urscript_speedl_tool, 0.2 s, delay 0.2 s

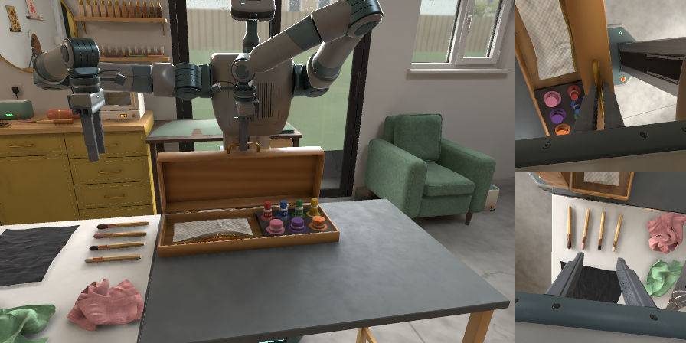R -437 291 895, 0 100 1, 17 1 -99, 58. L -43 326 1090, -3 97 22, -17 -22 96, 10. Base. Camera 600, 0 36 93, 100 -1 0

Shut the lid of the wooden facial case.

speedl(in_tool([0.000, 0.000, 0.000, 0.00, 0.00, 0.00]), a=5) # right
rq_move(139) # right
speedl(in_tool([-0.001, -0.018, -0.004, -0.03, 0.01, 0.00]), a=5) # left
rq_move(241) # left
set_base([0.000, 0.000, 0.00])
